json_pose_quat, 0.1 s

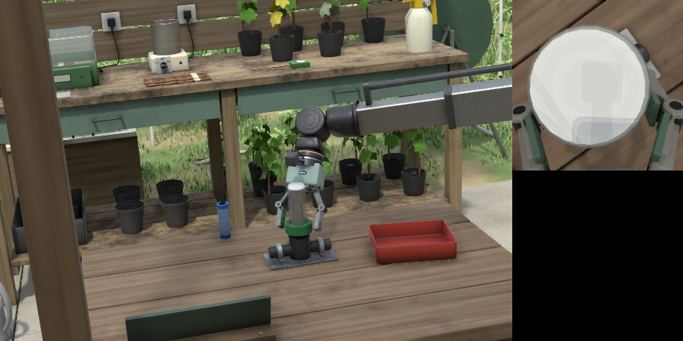R 874 -30 78, 19 55 -81, 94 -33 0, 72. Base. Camera 834 1679 770, 7 -95 -31, -100 -5 -7
{"arm": {"position": [0.874, -0.030, 0.078], "rotation": [0.177, -0.778, -0.550, -0.248], "gripper": 0.072}, "base": [0.000, 0.000, 0.000]}

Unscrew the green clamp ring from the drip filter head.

{"arm": {"position": [0.872, -0.029, 0.079], "rotation": [0.093, -0.905, -0.291, -0.295]}}
